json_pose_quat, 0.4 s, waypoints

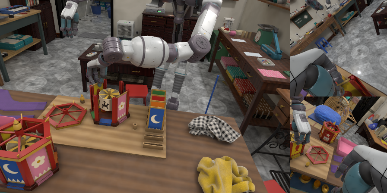R 602 -437 345, 0 0 -100, 98 18 0, 26, tips 22 35 153, 30 82 155, 6 81 154. L 747 -155 175, -1 -3 -100, 13 99 -3, 0, tips 22 -47 153, 30 -67 155, 6 -68 154. Camera 1465 425 694, -77 -33 -54, -44 89 8
{"right": {"position": [0.602, -0.437, 0.345], "rotation": [0.000, -0.641, -0.768, -0.002], "gripper": 0.026, "thumb": [0.022, 0.035, 0.153], "index": [0.030, 0.082, 0.155], "middle": [0.006, 0.081, 0.154]}, "left": {"position": [0.747, -0.155, 0.175], "rotation": [0.003, -0.067, -0.998, 0.017], "gripper": 0.000, "thumb": [0.022, -0.047, 0.153], "index": [0.030, -0.067, 0.155], "middle": [0.006, -0.068, 0.154]}}

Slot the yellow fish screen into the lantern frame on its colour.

{"left": {"position": [0.747, -0.155, 0.178], "gripper": 0.005, "thumb": [0.021, -0.044, 0.153], "index": [0.030, -0.069, 0.155], "middle": [0.006, -0.071, 0.154]}}
